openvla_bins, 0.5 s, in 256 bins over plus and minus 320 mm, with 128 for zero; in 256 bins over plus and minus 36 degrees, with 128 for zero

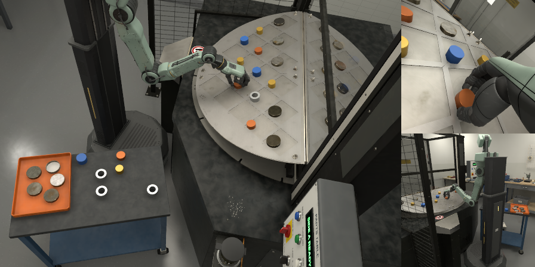R 205 -278 1891, 17 60 78, 98 -4 -18, 39, tips 20 26 148, 31 84 150, 7 85 150, -13 52 68. Base. Camera 2292, 9 -58 -81

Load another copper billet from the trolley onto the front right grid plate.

124 121 117 128 129 129 129 128 124 128 128 133 128 128 133 128 128 127 130 128 128 128
